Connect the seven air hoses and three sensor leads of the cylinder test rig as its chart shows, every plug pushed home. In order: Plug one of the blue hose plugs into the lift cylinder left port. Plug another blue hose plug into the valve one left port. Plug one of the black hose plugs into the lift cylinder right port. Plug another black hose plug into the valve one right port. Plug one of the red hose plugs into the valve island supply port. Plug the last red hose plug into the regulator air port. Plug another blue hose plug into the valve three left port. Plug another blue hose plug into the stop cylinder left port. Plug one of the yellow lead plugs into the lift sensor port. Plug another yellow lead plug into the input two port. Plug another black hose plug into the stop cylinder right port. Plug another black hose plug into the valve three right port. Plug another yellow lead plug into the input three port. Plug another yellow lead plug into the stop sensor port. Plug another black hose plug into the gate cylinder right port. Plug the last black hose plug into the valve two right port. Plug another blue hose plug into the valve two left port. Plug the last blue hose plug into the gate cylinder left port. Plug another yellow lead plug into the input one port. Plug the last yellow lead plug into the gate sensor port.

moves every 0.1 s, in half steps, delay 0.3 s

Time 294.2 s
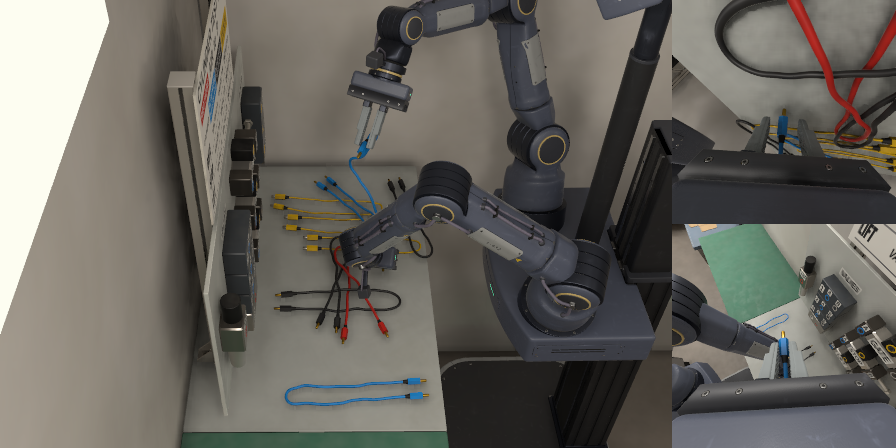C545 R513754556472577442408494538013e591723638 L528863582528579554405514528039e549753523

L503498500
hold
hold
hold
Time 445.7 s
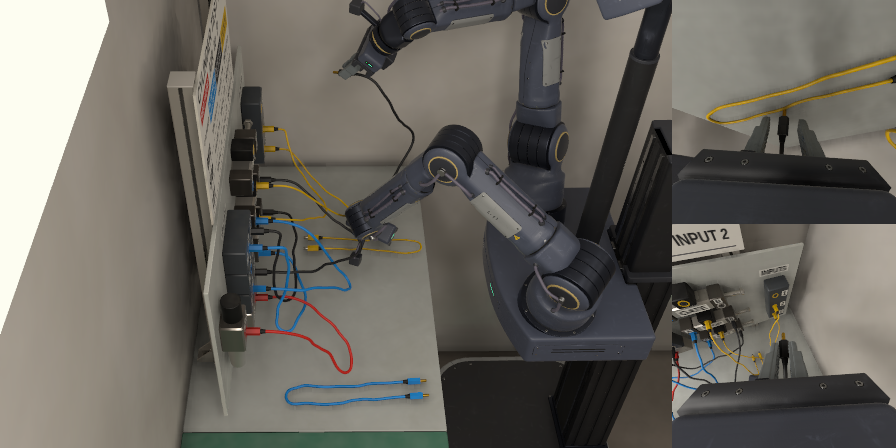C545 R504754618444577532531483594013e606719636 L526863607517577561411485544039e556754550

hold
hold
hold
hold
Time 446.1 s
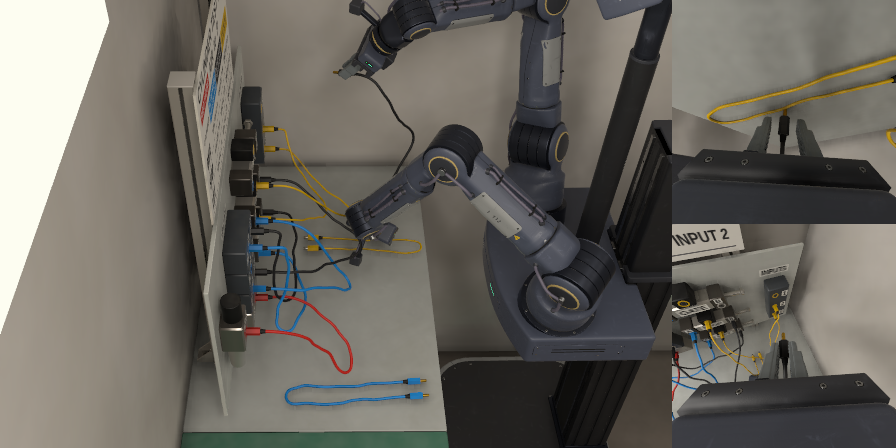C545 R504754618444577532531483594013e606719636 L526863607517577561411485544028e556753550

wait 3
R500502497 L504486485495504503500
R498508496499498502500 L507468469489508507500
R496516492497496500500 L507440449482516509500
R493522489496494502500 L510422431477522512500
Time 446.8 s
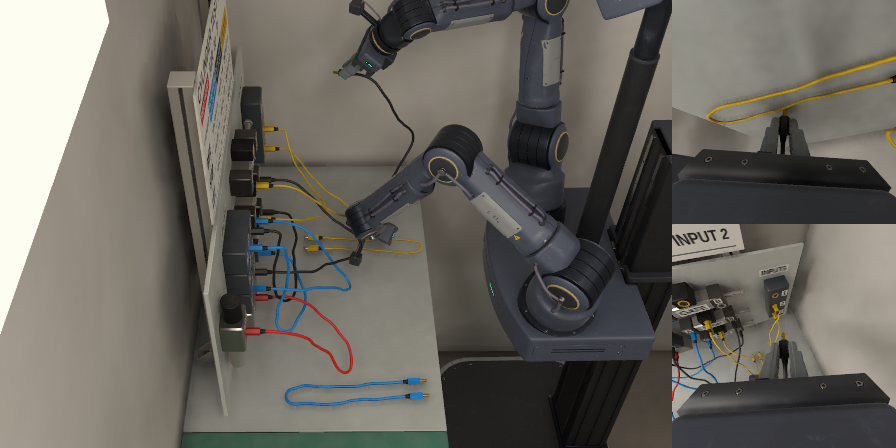C545 R504754618444577532531483594013e606719636 L526863607517577561411485544013e556753550

R487530487495492503500 L508410417473524517500
R484538485493490505500 L509406409474526520500e580430487
R482540481492488507500 L503408407474526520500
R481542479492486507500 L496412407472526521500
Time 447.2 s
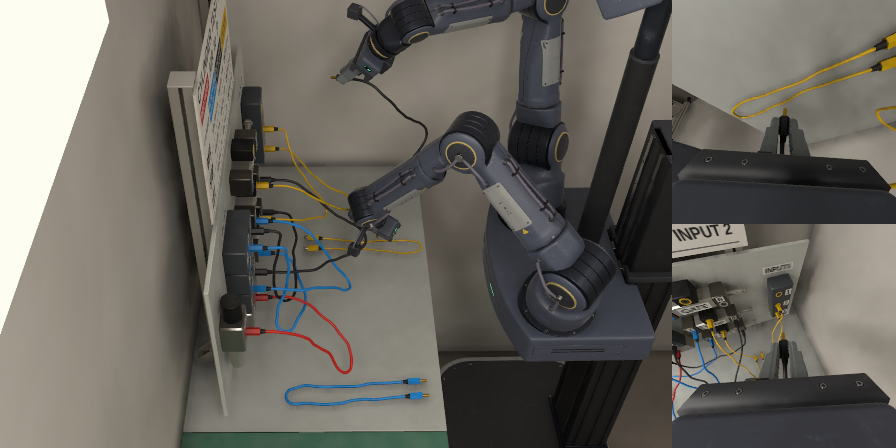C545 R503758617443577530528485595013e606719636 L527852598517585550417485554013e565743549

R479540475492486507500 L490418407474524523500
R476538473492486507500 L488414406476524524500
R474532469492488507500 L488416406477524525500
R472530465491488508500 L489412402476524527500
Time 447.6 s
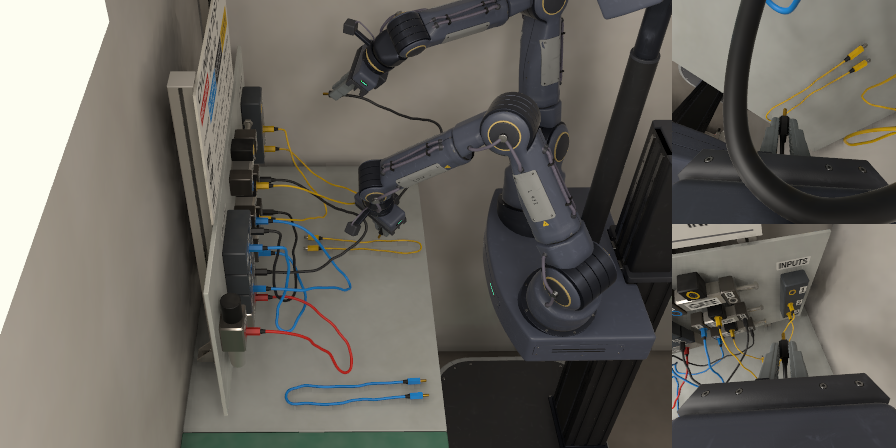C545 R499766614438576521521490597013e605719636 L527834579511594531431485571013e580730544

R472530462492488507500 L491412403477522528500
R470530463494488508500 L491408403479522529500
R468530464494488508500 L490410404479522529500e567480436
R466530465492488509500 L483414409479522532500e563486435
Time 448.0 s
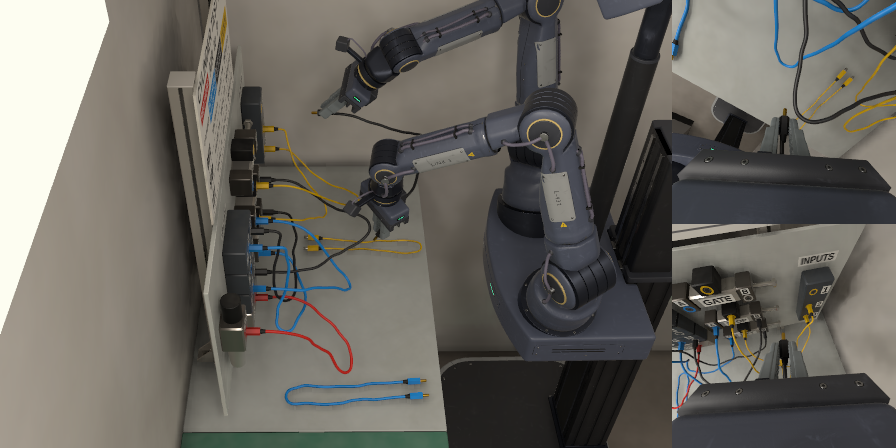C545 R492774607433574511512497599013e602719634 L525816559497599514447486584013e594721534

R465526470494490508500 L461442433480520535500
R464524474495492506500 L433468456481520539500
R459518480496494505500 L404498482483522543500
R460514486498496506500 L386518498486522546500
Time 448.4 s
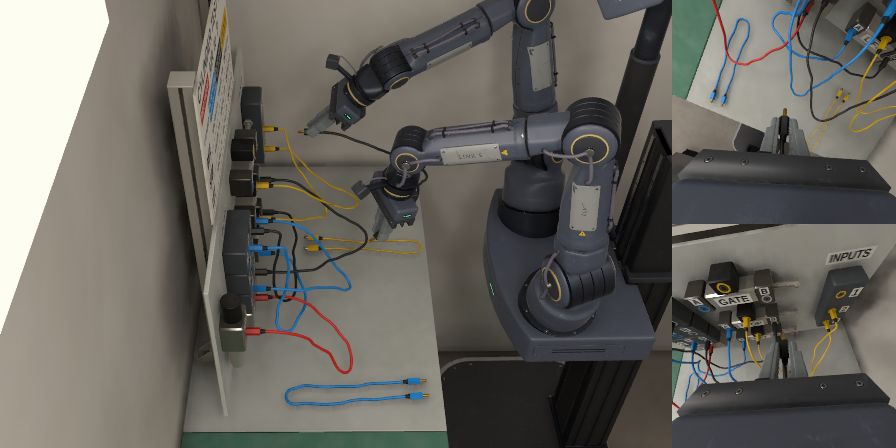C545 R485781600429570501504502600013e596719630 L522798540477597503464489592013e608717520

R463508491 L381530507491522547500
R465504495500498503500 L381536507495522545500
R470500496499498502500 L388542508498520537500
R476500498 L396546508502516530500
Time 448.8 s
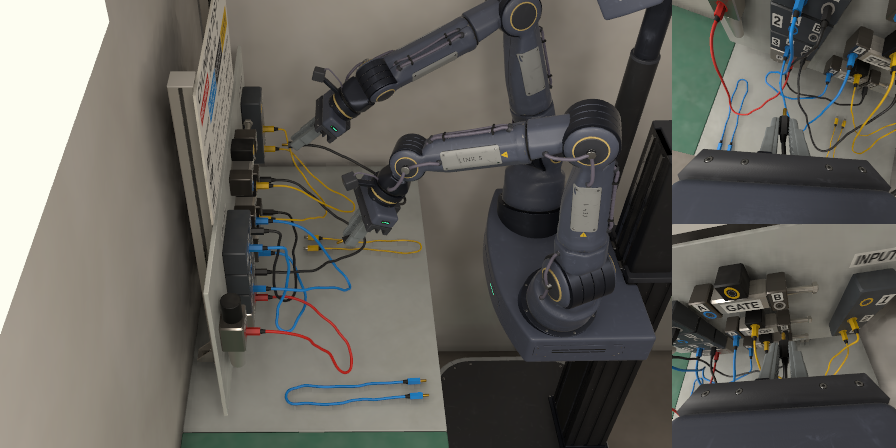C545 R477786595426568496499505600013e589721625 L504796534450587497481492598013e605717522

R483498499 L411544508505510519500
R488498498 L428536506506504512500
R494498501 L455520505503502505500
R499498502 L475508503
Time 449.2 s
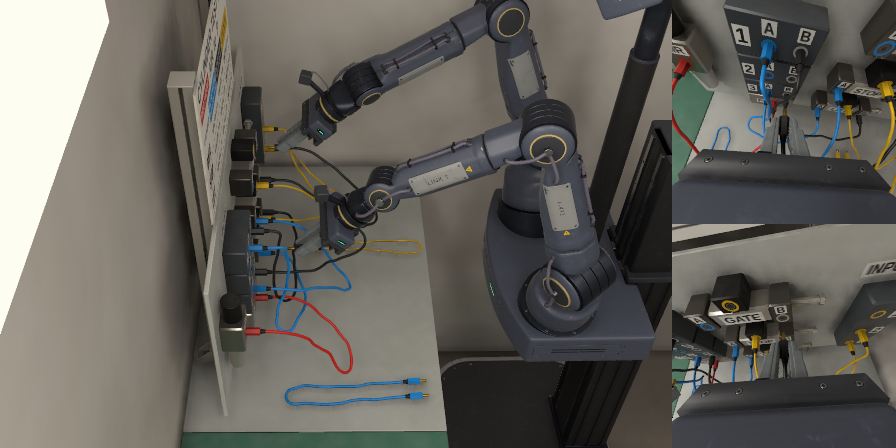C545 R470787595426567495498505600013e584723623 L480805536429571504496491600013e588722526

L489500501
R501498498
hold
hold
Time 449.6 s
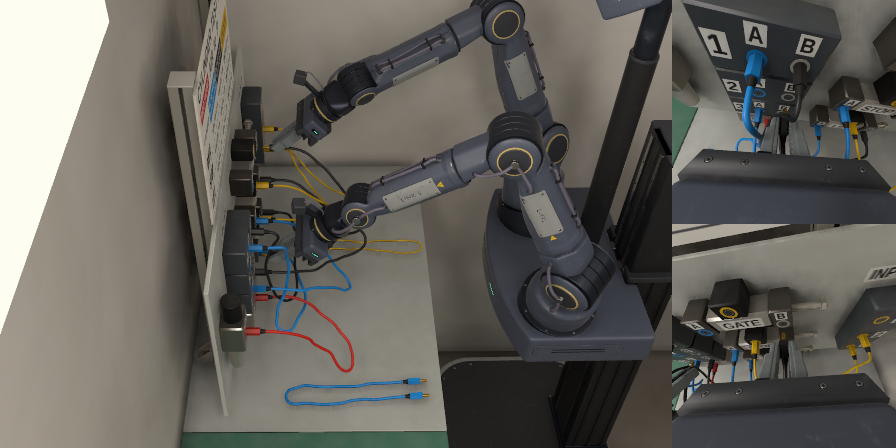C545 R467786595426567495498505600013e582723623 L468810537426567507499489599013e577727525

hold
hold
L500498500
R502498501 L499500502
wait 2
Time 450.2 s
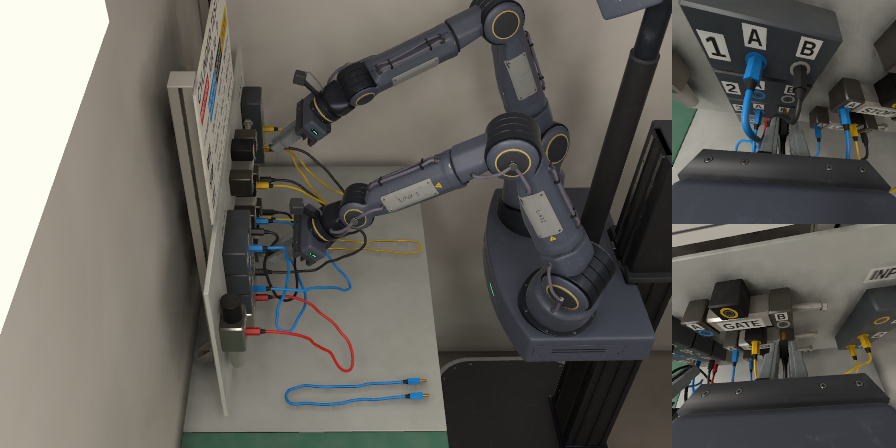C545 R467786595426567495498505600013e582723623 L468810537426567507499489599013e577728525

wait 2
R502494501 L500494500
R500490503 L499492502501500498500
R499488502 L495492503500500497500
R494492501 L493494502
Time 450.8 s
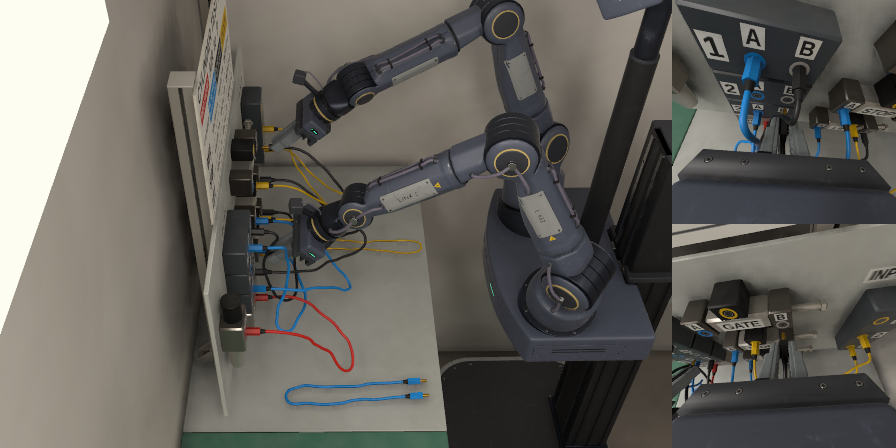C545 R467786595426567495498505600013e582723623 L468810537426567507499489599013e576728526

R493496499 L492498501
R492500501 L490498500
R490498500 L490498500
R490498500 L490498500
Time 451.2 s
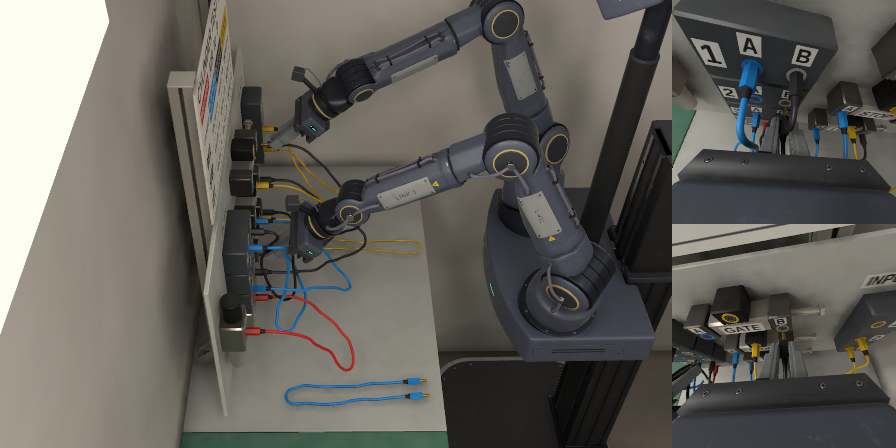C545 R466785595425566495498505600013e581724623 L466809538427568507499489599013e576728526

R491498498 L490500500
R490498500 L490500500
R487498500 L487500500
R486498502 L486500499
